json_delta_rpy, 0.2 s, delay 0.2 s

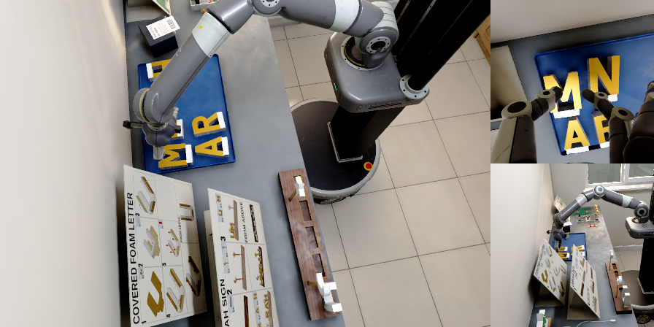R 767 166 98, 15 -8 -99, -21 -98 5, 34, tips 0 -30 176, 30 125 157, 0 28 178, -30 125 157. Base. Camera 562 663 1125, -6 -35 -94, -99 15 0

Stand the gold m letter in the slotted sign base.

{"arm": {"position": {"x": 2.7, "y": -1.7, "z": -7.4}, "rotation": {"roll": 0.0, "pitch": 0.4, "yaw": 0.1}}}
